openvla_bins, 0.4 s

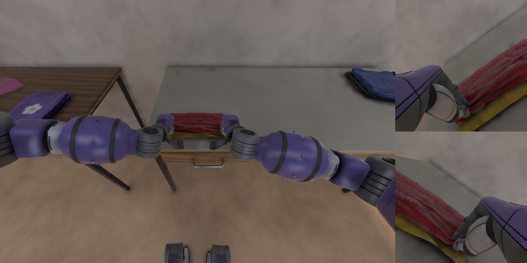R 113 -4 575, 0 31 95, 2 -95 31, 0, tips 15 39 124, 22 51 126, 3 49 125, -12 47 122. L -114 -7 579, 1 32 95, -2 95 -32, 0, tips 17 -41 125, 22 -54 127, 5 -49 126, -13 -47 121. Base. Head 0 52. Camera 1264, 0 -62 -78

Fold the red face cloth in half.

128 129 127 125 129 129 0 124 97 145 131 155 139 127 148 134 127 142 129 128 129 127 125 128 128 0 123 162 145 129 101 139 127 109 133 127 116 129 128 128 128 128 128
